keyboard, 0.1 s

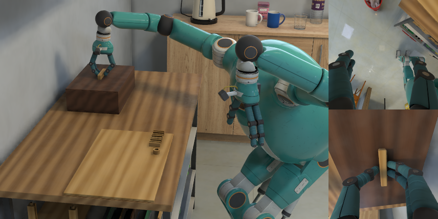R -266 755 2165, -8 100 2, -99 -8 14, 16, tips 0 -17 145, 12 16 146, -12 16 147. L 223 633 1333, 0 100 0, -39 0 92, 126, tips 0 75 145, 12 -74 147, -12 -74 147. Base. Camera 876, 0 39 92, 100 0 0

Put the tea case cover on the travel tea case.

R> d1 r7 z29 thumb 0 -9 1 index 0 8 0 middle 0 8 0
